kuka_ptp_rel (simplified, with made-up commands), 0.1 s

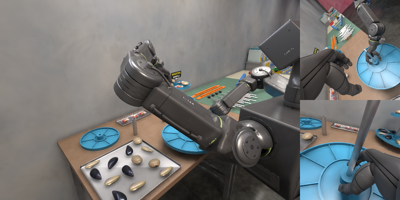R joints 105 25 -118 122 -142 52 -49, 464 48 70, -1 47 -88, 100 3 1, 46, tips 13 10 104, 20 68 105, 5 68 105, -8 34 55, -18 33 50. L joints -28 131 46 94 150 -68 -42, 472 203 340, 0 0 -100, -34 94 0, 50, tips 12 -8 104, 18 -70 106, 3 -71 105, -10 -71 102, -23 -73 92. Torso joints 644. Base. Camera -177 563 566, 86 -38 -35, -42 -91 -5

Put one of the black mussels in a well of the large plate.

R: PTP_REL {A1 0.62, A2 0.58, A3 0.05, A4 0.62, A5 0.51, A6 -0.04, A7 -0.26}
R: GRIP(46.3)
L: GRIP(49.8)
